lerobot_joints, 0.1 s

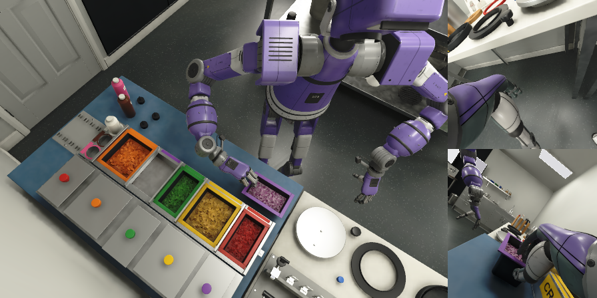R joints -22 46 12 111 119 -47 -88, 301 -235 920, 32 46 -83, 47 68 56, 29, tips 15 25 125, 24 69 125, 6 69 125, -10 40 65. L joints 29 66 -73 109 15 -44 72, 273 279 750, -25 0 -97, -97 1 25, 96, tips 15 12 123, 21 -106 124, 4 -106 125, -13 -107 122. Torso joints 519. Base. Camera 649 -369 1894, -45 3 -89, 1 100 3
{"right_j1.pos": -22.4, "right_j2.pos": 45.7, "right_j3.pos": 11.9, "right_j4.pos": 111.5, "right_j5.pos": 119.4, "right_j6.pos": -46.7, "right_j7.pos": -87.6, "right_grip.pos": 30, "right_thumb_x.pos": 14.6, "right_thumb_y.pos": 25.0, "right_thumb_z.pos": 124.6, "right_index_x.pos": 23.8, "right_index_y.pos": 68.7, "right_index_z.pos": 125.1, "right_middle_x.pos": 5.8, "right_middle_y.pos": 68.5, "right_middle_z.pos": 125.4, "right_ring_x.pos": -9.9, "right_ring_y.pos": 40.5, "right_ring_z.pos": 65.5, "left_j1.pos": 29.5, "left_j2.pos": 65.8, "left_j3.pos": -72.7, "left_j4.pos": 109.2, "left_j5.pos": 14.7, "left_j6.pos": -44.3, "left_j7.pos": 72.1, "left_grip.pos": 100, "left_thumb_x.pos": 15.1, "left_thumb_y.pos": 12.0, "left_thumb_z.pos": 123.1, "left_index_x.pos": 21.1, "left_index_y.pos": -105.7, "left_index_z.pos": 124.2, "left_middle_x.pos": 4.0, "left_middle_y.pos": -106.2, "left_middle_z.pos": 125.3, "left_ring_x.pos": -12.5, "left_ring_y.pos": -106.9, "left_ring_z.pos": 121.5, "t1.pos": 518.6, "forward.pos": 0.0, "left.pos": 0.0, "turn_left.pos": 0.0}

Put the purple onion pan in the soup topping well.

{"right_j1.pos": -20.4, "right_j2.pos": 45.5, "right_j3.pos": 8.7, "right_j4.pos": 110.1, "right_j5.pos": 119.1, "right_j6.pos": -45.4, "right_j7.pos": -88.8, "right_grip.pos": 20, "right_thumb_x.pos": 14.6, "right_thumb_y.pos": 30.4, "right_thumb_z.pos": 124.6, "right_index_x.pos": 23.8, "right_index_y.pos": 65.2, "right_index_z.pos": 125.1, "right_middle_x.pos": 5.8, "right_middle_y.pos": 64.3, "right_middle_z.pos": 125.4, "right_ring_x.pos": -9.9, "right_ring_y.pos": 40.4, "right_ring_z.pos": 64.7, "left_j1.pos": 29.5, "left_j2.pos": 66.0, "left_j3.pos": -72.6, "left_j4.pos": 109.4, "left_j5.pos": 14.6, "left_j6.pos": -44.4, "left_j7.pos": 72.2, "left_grip.pos": 100, "left_thumb_x.pos": 15.1, "left_thumb_y.pos": 12.0, "left_thumb_z.pos": 123.1, "left_index_x.pos": 21.1, "left_index_y.pos": -105.7, "left_index_z.pos": 124.2, "left_middle_x.pos": 4.0, "left_middle_y.pos": -106.2, "left_middle_z.pos": 125.3, "left_ring_x.pos": -12.5, "left_ring_y.pos": -106.9, "left_ring_z.pos": 121.5, "t1.pos": 518.0, "forward.pos": -0.2, "left.pos": 0.1, "turn_left.pos": 0.0}
